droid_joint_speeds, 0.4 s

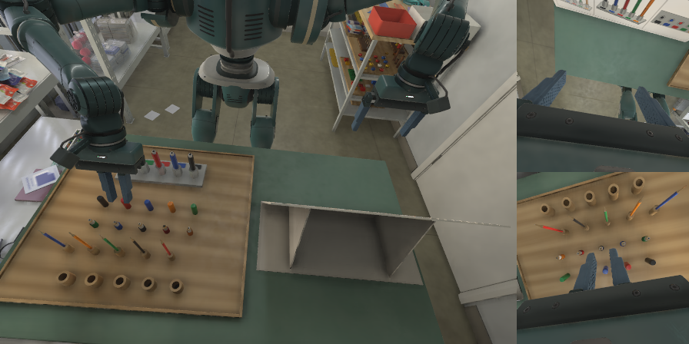R joints 95 35 -99 87 -104 71 -126, 596 -174 952, 38 0 -92, 1 -100 1, 22. L joints -18 117 18 107 114 -81 24, 393 396 1043, 0 0 -100, 0 -100 0, 110. Torso joints 380. Base. Camera 842 98 1420, -60 3 -80, -7 99 9

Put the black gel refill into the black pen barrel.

[-0.09, -0.78, 0.11, -1.37, 0.34, 0.13, -0.67, 0.80, 0.00, 0.00, 0.00, 0.00, 0.00, 0.00, 0.00, 0.00, 0.000, 0.000, 0.000, 0.000]
